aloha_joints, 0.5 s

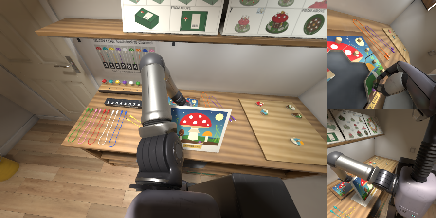R joints 149 64 -81 97 142 25 -51, -70 -562 47, -2 0 -100, -100 -1 2, 2, tips 13 29 104, 13 49 105, 6 38 54, -8 36 48. Torso joints 837. Base. Head -85 52. Camera 56 -78 682, 5 -61 -79, -100 -9 0
[2.596, 1.110, -1.407, 1.687, 2.473, 0.439, -0.884, 0.02, 0.013, 0.029, 0.104, 0.013, 0.049, 0.105, 0.006, 0.038, 0.054, -0.008, 0.036, 0.048, 0.837, 0.000, 0.000, 0.000, -1.484, 0.909]

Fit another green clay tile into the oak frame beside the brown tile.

[2.569, 1.142, -1.381, 1.672, 2.450, 0.425, -0.853, 0.00, 0.014, 0.036, 0.102, 0.014, 0.043, 0.103, 0.006, 0.038, 0.054, -0.008, 0.036, 0.048, 0.837, 0.000, 0.000, 0.000, -1.483, 0.909]
